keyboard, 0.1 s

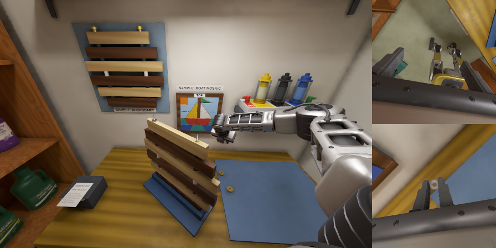R 218 422 581, 35 80 49, 81 0 -59, 17. L -340 136 38, 0 100 0, 85 0 53, 110. Base. Head -32 29. Camera 581, 0 48 88, 100 0 0

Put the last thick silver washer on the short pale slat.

R> a7 r22 s7 q1 x17
